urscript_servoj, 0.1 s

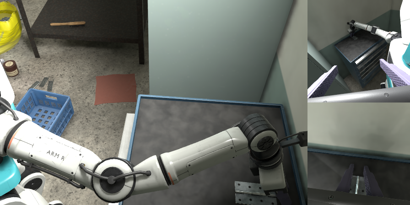R joints 65 63 -38 49 -129 79 24, 543 -722 16, 32 -33 -89, -73 -69 0, 30. L joints 109 46 -34 109 -52 91 10, 284 83 419, 18 -79 -59, -98 -18 -6, 128. Torso joints 372. Camera 40 -823 780, 43 53 -73, 77 -63 0
servoj([1.1320, 1.0927, -0.6677, 0.8590, -2.2551, 1.3727, 0.4257]) # right
rq_move(196) # right
servoj([1.9005, 0.7988, -0.5944, 1.9029, -0.9090, 1.5839, 0.1681]) # left
rq_move(0) # left
set_torso([0.372])

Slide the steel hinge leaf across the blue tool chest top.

servoj([1.1006, 1.1168, -0.6606, 0.9089, -2.2369, 1.3824, 0.4518]) # right
servoj([1.9017, 0.7984, -0.5943, 1.9033, -0.9088, 1.5838, 0.1693]) # left
